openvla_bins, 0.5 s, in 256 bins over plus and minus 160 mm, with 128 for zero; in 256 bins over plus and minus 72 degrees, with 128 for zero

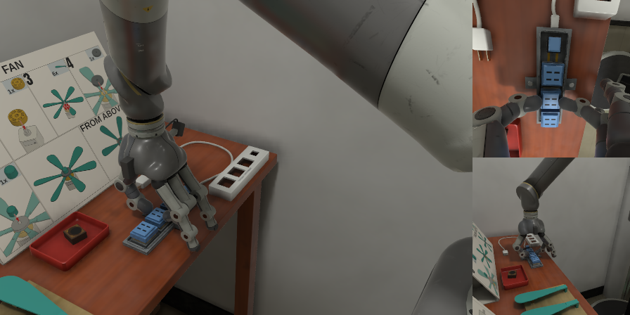R -143 107 796, 1 86 52, 88 23 -41, 26, tips 0 -27 158, 30 95 176, 0 22 160, -30 94 176. Camera 547, 2 -84 -54

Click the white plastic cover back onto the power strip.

133 106 120 129 127 129 61 128 125 128 128 144 119 128 132 128 128 142 120
